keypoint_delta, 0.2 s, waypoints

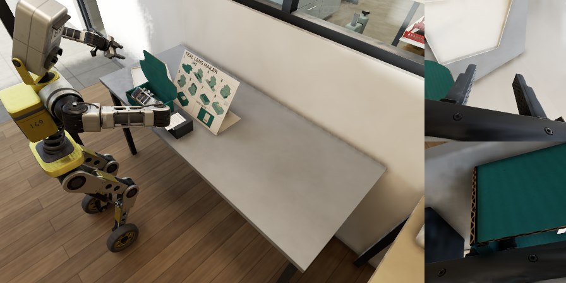R -282 989 1090, 33 89 30, -67 0 74, 9. L -513 778 1385, 40 68 62, -21 -59 78, 54. Base. Camera 1791, 0 74 67, 100 0 0

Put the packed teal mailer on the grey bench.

R500500502512500489492500511 L503498498505490502502495505 B500500500
